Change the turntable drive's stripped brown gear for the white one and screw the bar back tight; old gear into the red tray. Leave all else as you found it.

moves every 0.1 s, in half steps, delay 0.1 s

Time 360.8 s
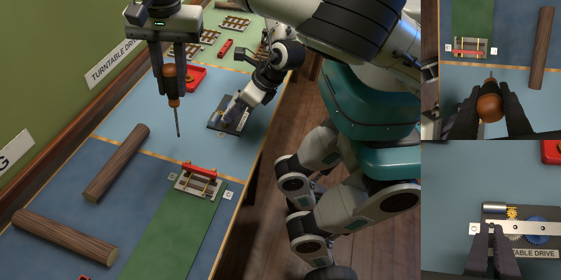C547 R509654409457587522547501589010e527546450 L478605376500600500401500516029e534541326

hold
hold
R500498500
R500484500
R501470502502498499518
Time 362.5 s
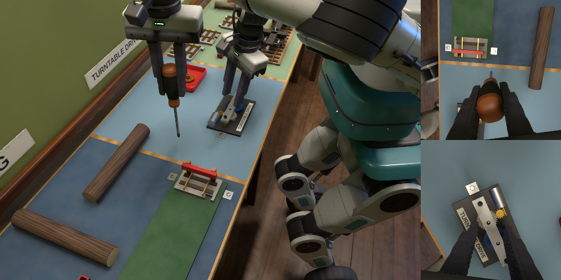C547 R512646420489599505431488572040e525550487 L478605376500600500401500516029e534541326

R505498519497440482500
R504498515498452487500
R502500509497472492500
hold
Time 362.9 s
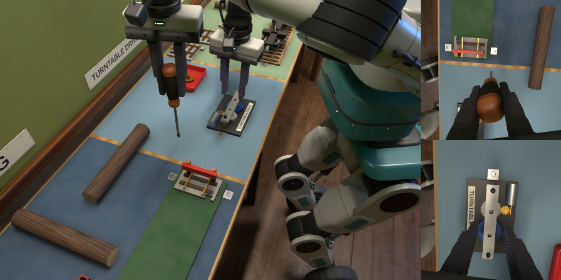C547 R513645424500600500408500539040e525555495 L478605376500600500401500516029e534541326

R500500500
hold
R498500504 L502500503
R487496525 L517502525
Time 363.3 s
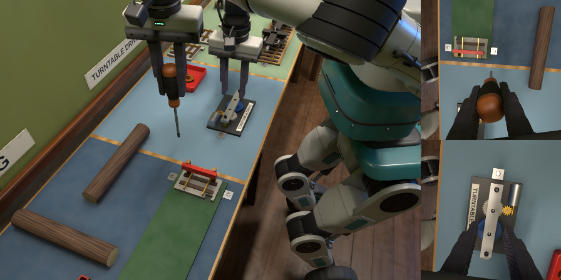C547 R513646424500600499407500537040e525555495 L478605376500600500401500516029e534541326

R474492548 L532504551500502500500
R463490571 L546508573500504500500
R456488584e533502563 L555510586500506500500
R452486589 L558510589
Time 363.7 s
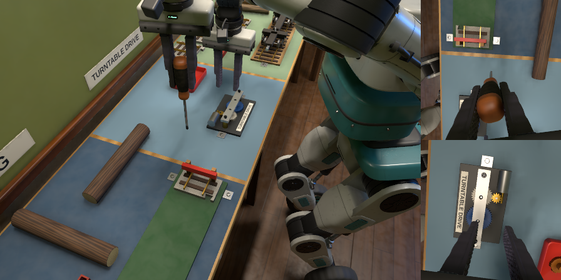C547 R507644436500600499407501537040e531556507 L486607388500600500402500518029e533539331

R452486589 L558510589502504499500e499484548
R452486589 L558510589502504499500
R452486589 L558510589500504500500
R452486589 L558510589500506500500
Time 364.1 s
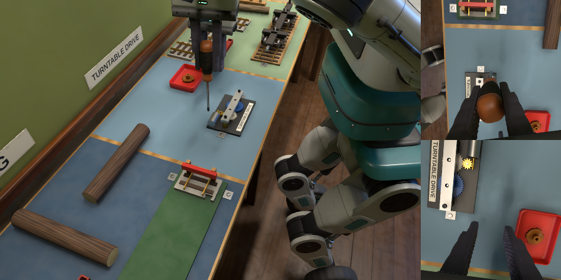C547 R496641456500600499407501537040e538559519 L499609407500600500402500521029e533536343

R452488589e527502529 L558512589
R452488589 L558512589502504499500e507494568
R453486586 L557510588502504499500e511496570
R461488575503500500500 L548508576503504500500
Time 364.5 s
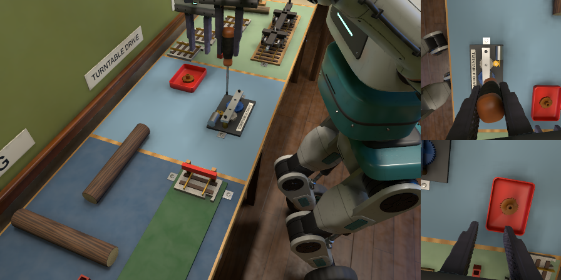C547 R486638475500600499407501537040e543560524 L512612427500600499403500525029e534535358

R469492559 L538506559501504502500
R481496532 L521504531500502500500
hold
L500500500
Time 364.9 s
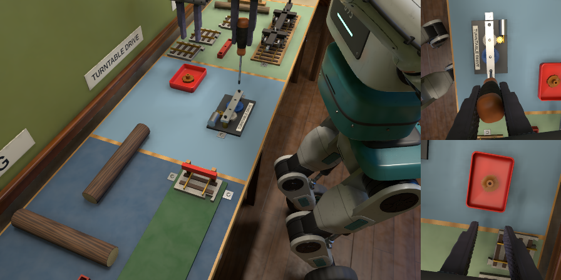C547 R481636486500600500407501537040e544561525 L519613438500600499404500527029e535536365

hold
L500502500
L500514503
L500528503
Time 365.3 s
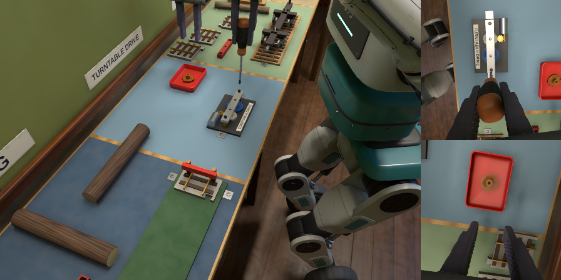C547 R481636486500600500407500537040e544561525 L519613438500600500404500526029e535536365

L500528503
L501522502
L500520500
L500518500500508500500
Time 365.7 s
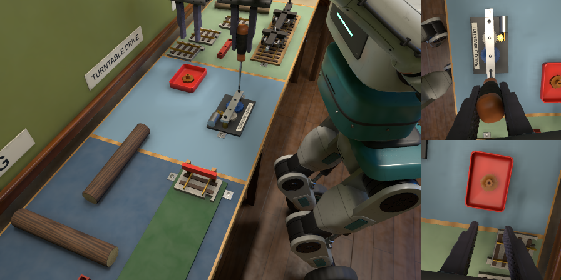C547 R481636486500600500407500537040e544561525 L519619438500600500404500527029e534539366

L500510500500546500500e492510496
L500508500500588500500e484520492
L499508498500608500500e480530490
L497508500502612499500e480532490
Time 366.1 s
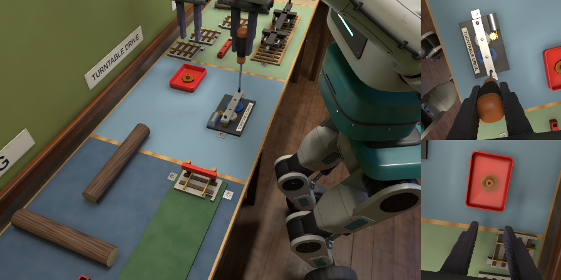C547 R481636486500600500407500537040e544561525 L519620438500600500424500565029e531542365

L497508500500614500500e481532492
L498508501500614500500e482530493
L498508501500612500500e484530495
L500508500500612500500e485528497
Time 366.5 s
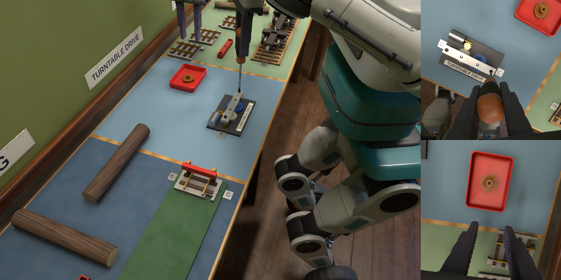C547 R481636486500600500407500537040e544561525 L518620438500600500498500600029e528548364

L500508500500612500500e486528495
L500508500500614500500e488528497
L500508500500614500500e489526498
L500508500500612500500e490524500
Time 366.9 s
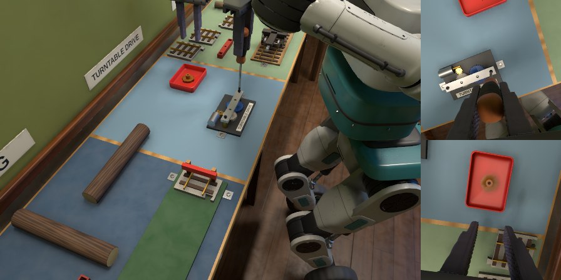C547 R481636486500600500407500537040e544561525 L519620438500600500573500568029e525553363

L498508501500612500500e491524502
L498508501500614500500e492524499
L500508500500614500500e492524499
L500508500500612500500e493522500
